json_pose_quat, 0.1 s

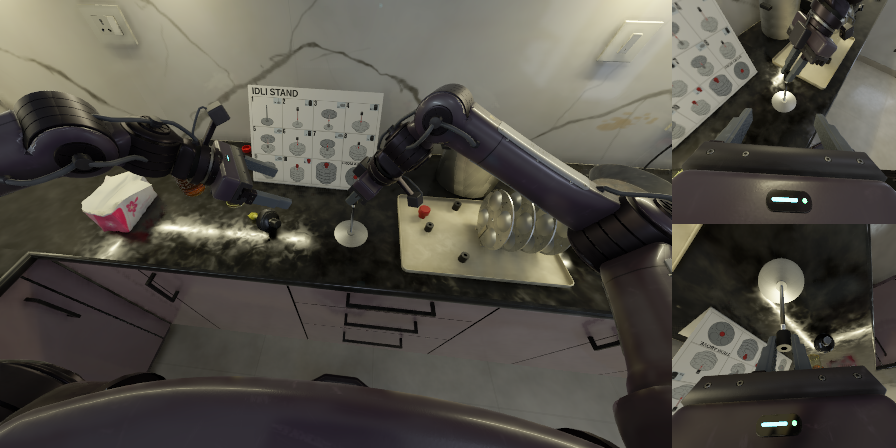R 554 9 1019, 25 41 -88, -86 50 -1, 20. L 473 165 1114, 38 -66 -64, -87 -50 0, 90. Base. Head 6 52. Camera 130 10 1448, 61 7 -79, 11 -99 0
{"right": {"position": [0.554, 0.009, 1.019], "rotation": [0.215, -0.484, 0.840, 0.119], "gripper": 0.020}, "left": {"position": [0.473, 0.165, 1.114], "rotation": [0.211, 0.784, -0.454, 0.367], "gripper": 0.090}, "base": [0.000, 0.000, 0.000], "head": [0.107, 0.903]}

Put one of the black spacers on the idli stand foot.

{"right": {"position": [0.554, 0.009, 1.012], "gripper": 0.000}}
